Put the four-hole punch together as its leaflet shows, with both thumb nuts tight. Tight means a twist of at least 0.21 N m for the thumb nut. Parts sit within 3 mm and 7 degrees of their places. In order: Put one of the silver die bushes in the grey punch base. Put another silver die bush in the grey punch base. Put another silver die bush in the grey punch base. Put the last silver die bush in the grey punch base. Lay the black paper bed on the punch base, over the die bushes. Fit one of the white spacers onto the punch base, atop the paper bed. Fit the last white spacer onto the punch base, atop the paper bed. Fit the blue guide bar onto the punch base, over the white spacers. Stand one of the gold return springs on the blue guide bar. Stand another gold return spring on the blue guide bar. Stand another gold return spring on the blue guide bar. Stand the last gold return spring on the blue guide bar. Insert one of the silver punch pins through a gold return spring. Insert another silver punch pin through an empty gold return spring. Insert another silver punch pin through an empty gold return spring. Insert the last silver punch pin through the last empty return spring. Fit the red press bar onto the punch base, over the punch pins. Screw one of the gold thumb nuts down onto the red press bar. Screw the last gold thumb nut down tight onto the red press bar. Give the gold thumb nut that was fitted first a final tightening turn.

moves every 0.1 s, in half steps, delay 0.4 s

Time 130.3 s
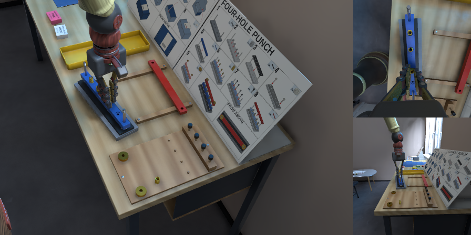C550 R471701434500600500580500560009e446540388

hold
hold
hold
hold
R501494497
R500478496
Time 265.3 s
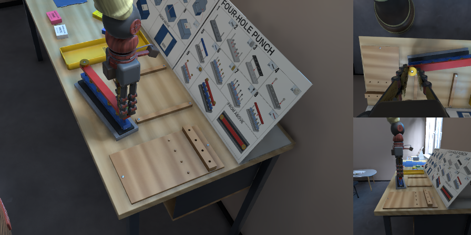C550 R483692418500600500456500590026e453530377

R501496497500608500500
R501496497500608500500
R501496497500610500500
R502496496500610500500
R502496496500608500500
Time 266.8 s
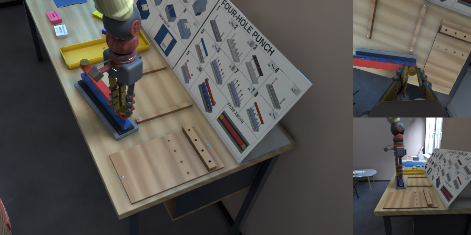C550 R483692418500600500558500419025e453530377

R500498496500608500500
R500498496500610500500
R500498496500610500500
R500498496500608500500
R500498496500608500500
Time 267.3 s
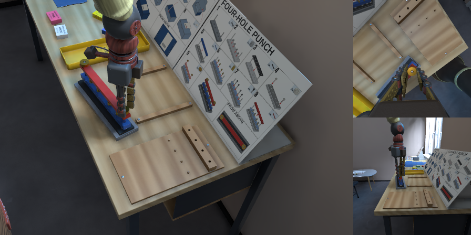C550 R483692418500600500462500407025e453530377

R500498496500608500500
R500498496500606500514
R500498496500588500512
R500498496500562500500
R500496496500534500500
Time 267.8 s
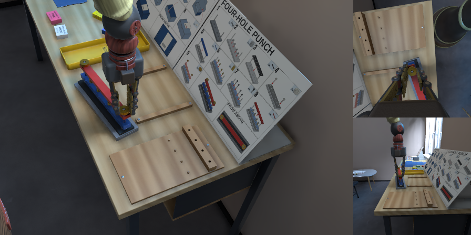C550 R483692418500600500402500483025e453530377

hold
hold
hold
hold
hold
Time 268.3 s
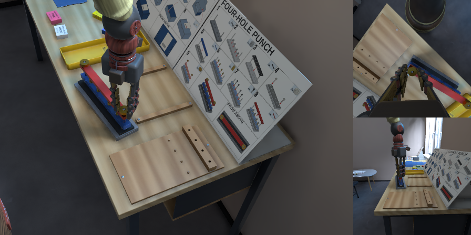C550 R483692418500600500405500532036e453530377

hold
R499498498500478500500
R499498498500454500500
R499496498500426500500
R498496497500406500500
R498496497500398500500
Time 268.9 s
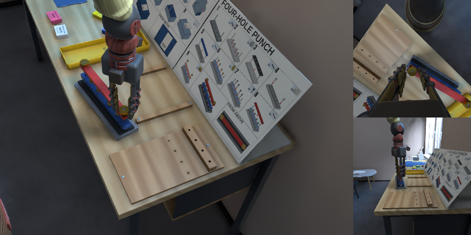C550 R483692418500600500403500525037e453530377

R500496496500396500500
R501496497500396500500
R501496497500396500500
R501496497500396500500
R501496497500396500500
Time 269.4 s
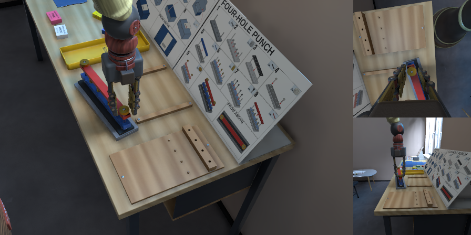C550 R483692418500600500416500445037e453530378

R499496498500396500500
R499496498500396500500
R500496496500394500500
R500498496500394500500
R501498497500396500500
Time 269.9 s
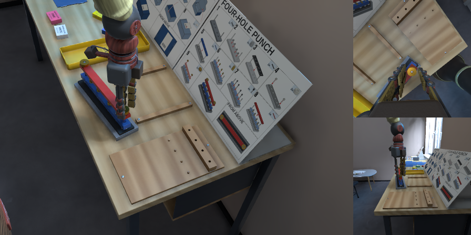C550 R483692418500600500507500400037e453530377

R500496500500396500500
R499496498500396500500
R498496497500396500500
R498496497500396500500
R501496497500396500500
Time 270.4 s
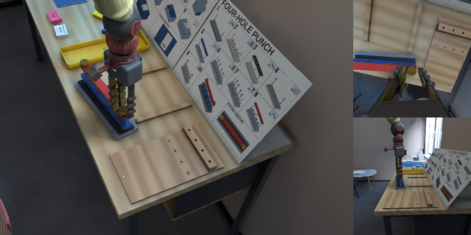C550 R483692418500600500581500442037e453530377

R501496497500396500500
R499496498500396500500
R499496498500396500500
R499498498500398500481
R499498498502416499500
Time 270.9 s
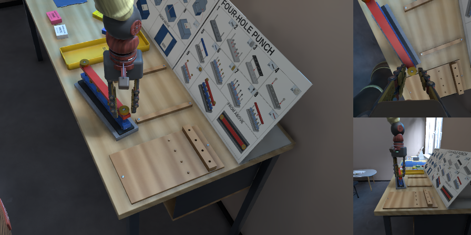C550 R483692418500600500594500534037e453530377

R498496497502444499500
R498496497500490500500
R499496498500534500500
R501496497500570500500
R501496497500594500500
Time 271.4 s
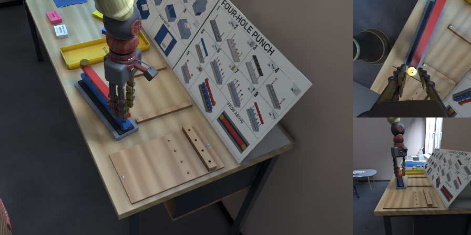C550 R483692418500600500541500591037e453530377

R500496496500604500500
R500496496500604500500
R500496496500604500500
R500496496500604500490
R500496496500604500500
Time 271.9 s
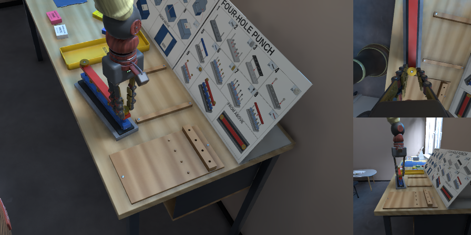C550 R483692418500600500587500549026e453530378

R500496496502606499500
R498496497502606499500
R498496497500604500500
R498496497501604502500
R500496496501604502500
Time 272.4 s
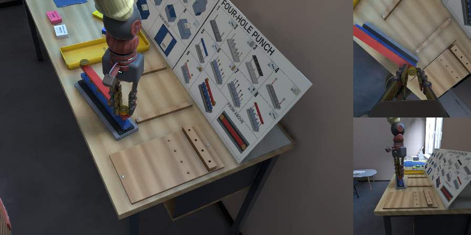C550 R483692418500600500590500456025e453530377

R501496497500604500500
R501496497500604500500
R499496498500606500500
R501496497500606500500
R501496497500604500500
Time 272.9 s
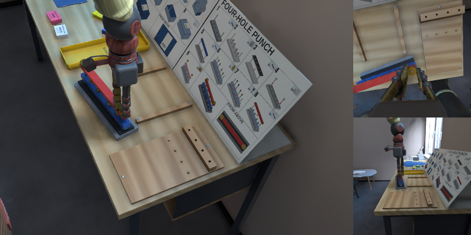C550 R483692418500600500514500401025e453530377

R501496497500604500500
R501498497500604500500
R501498497500604500500
R501498497500604500500
R501498497500602500514
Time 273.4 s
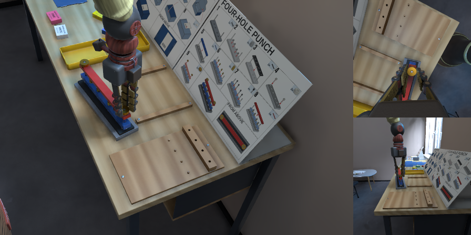C550 R483692418500600500426500433025e453530377

R501496497500584500512
R501496497500560500500
R501496497500532500500
hold
hold
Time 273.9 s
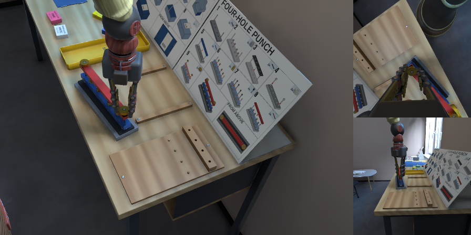C550 R483692418500600500401500517025e453530378

hold
hold
hold
hold
hold
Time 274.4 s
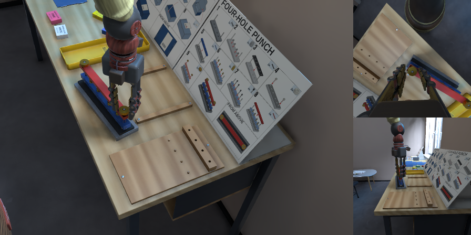C550 R483692418500600500405500531039e453530378

R498498497500478500500
R498498497500452500500
R498496497500424500500
R501496497500404500500
R501496497500394500500
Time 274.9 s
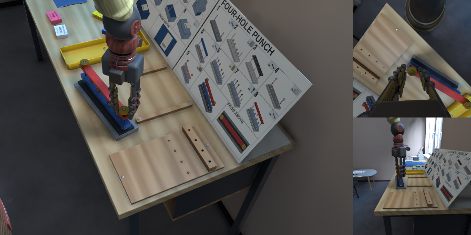C550 R483692418500600500403500525037e453530378

R501496497502392499500
R498496497502392499500
R498496497500392500500
R501496497500392500500
R501496497500392500500
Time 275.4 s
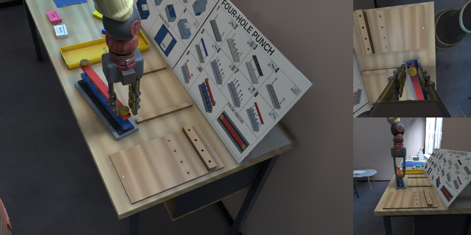C550 R483692418500600500418500442037e453530378

R500496496500392500500
R501496497500392500500
R501496497500392500500
R499498498500392500500
R499498498500392500500
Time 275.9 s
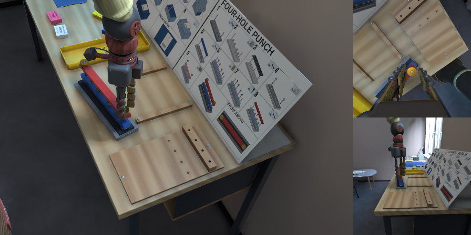C550 R483692418500600500505500400037e453530377

R499496498500392500500
R501496497502392499500
R501496497502392499500
R498496497500392500500
R499496498500390500500
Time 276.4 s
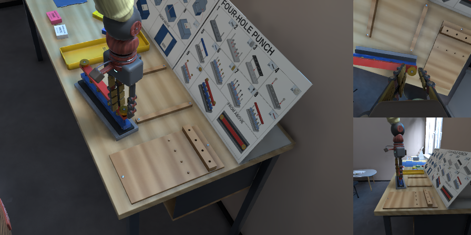C550 R483692418499600500587500451037e453530377

R499496498500390500500
R499496498500392500500
R499496498502392499500
R499498498502392499500
R498496497500392500500
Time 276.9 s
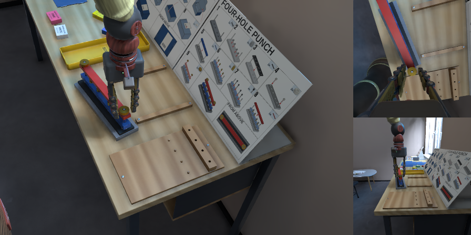C550 R483692418499600500588501548037e453530377

R498496497500392500500
R499496498502392499500
R499498498502396499481
R500496496500414500500
R500496496500438500500
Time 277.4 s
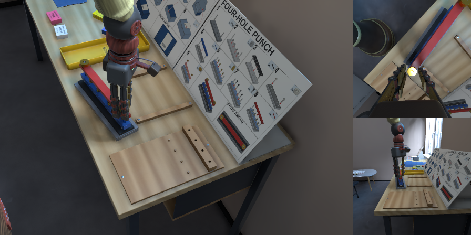C550 R483692418499600500507501600037e453530377

R499496498500468500500
R499496498500490500500
hold
hold
hold
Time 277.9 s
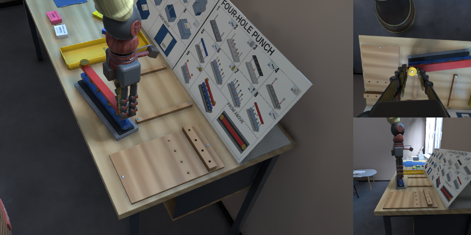C550 R483692419500600500443500582026e453530378

R500496496500500500490
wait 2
R500496496500522500500
R501496497500548500500
R501496497500578500500
R501496497500600500500
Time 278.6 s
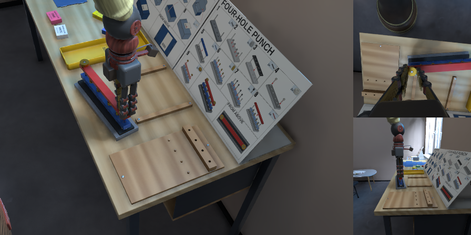C550 R483692419500600500442500582025e453530377

R500496496500608500500
R500496496500606500500
R500496496500588500500
R500496496499564498500
R500496496499542498500
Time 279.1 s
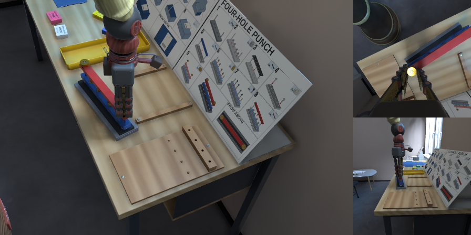C550 R483692419499600500511500599025e453530377

R500496496500526500500
R500496496500520500500
R500496496500520500500
R500496496500520500500
R500496496500518500500
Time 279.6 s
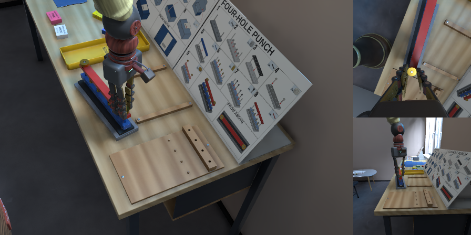C550 R483692419500600500561500580025e453530377

R500496496500518500500
R498496497500518500500
R498496497500518500500
R498496497500520500500
R498496497500520500500
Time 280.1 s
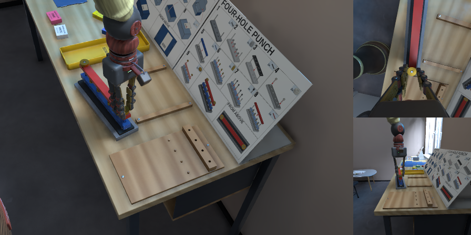C550 R483692418500600500573500568025e453530377

R498496497500522500500
R498496497500534500500
R499496498500546500500
R499496498500552500500
R500496500501552502500
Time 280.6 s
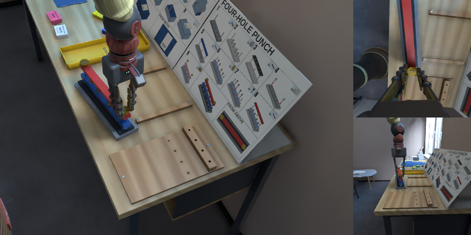C550 R483692418500600500584500554025e453530377

R500496500501542502500
R500496500502528499500
R499496498500498500500
hold
hold
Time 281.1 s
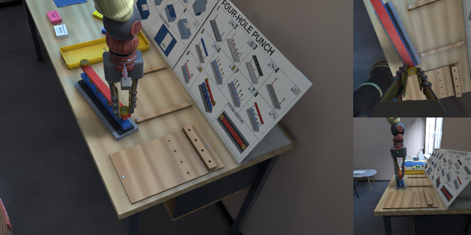C550 R483692418500600500599501516025e453530377

hold
hold
R499496498500518500500
R499496498500538500500
R501496497502546499500
R501496497502548499500
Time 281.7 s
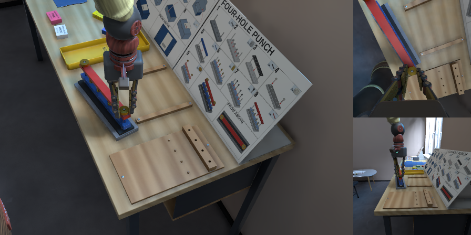C550 R483692418500600499599501516025e453530378

R501496497500550500500
R501496497500548500500
R501496497502530499500
R501496497502514499500
hold
